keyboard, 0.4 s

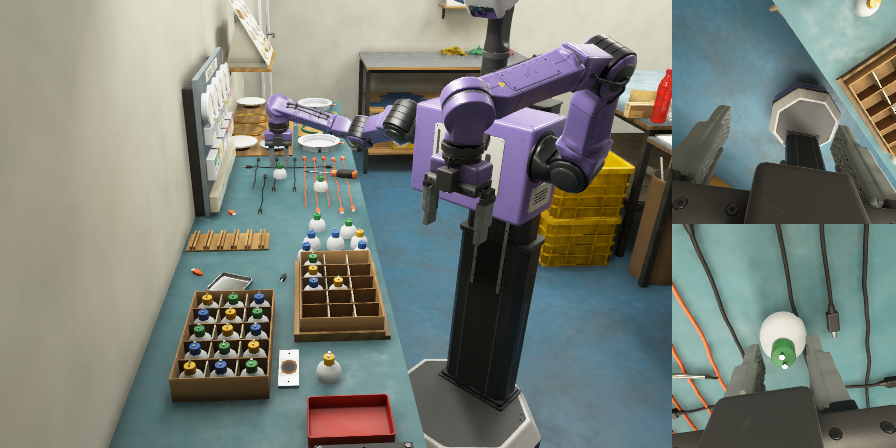R -200 724 1975, 0 100 0, -100 0 -2, 40. L 208 440 892, 0 100 0, -70 0 71, 94. Base. Camera 778, 0 44 90, 100 -1 0

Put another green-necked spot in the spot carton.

R> x23
